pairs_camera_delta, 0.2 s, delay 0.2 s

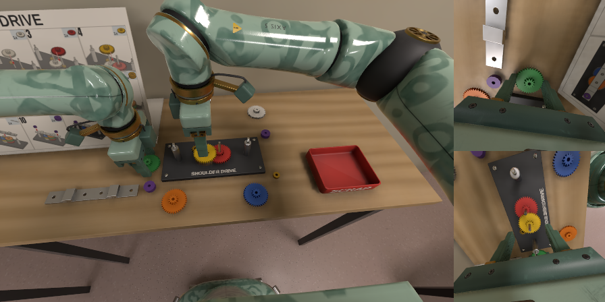R -54 -28 406, 0 58 82, 9 81 -58, 63. L -197 27 456, 0 57 82, -10 -82 56, 52. Base. Camera 403, 0 -57 -82

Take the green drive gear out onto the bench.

R: position x=+0 y=+2 z=+2 rotation rx=+0.3 ry=-0.1 rz=+0.0 | L: position x=+0 y=+1 z=+0 rotation rx=+0.1 ry=+0.0 rz=-0.1 grip=+11 | base forward=+0 left=+0 turn_left=+0.0
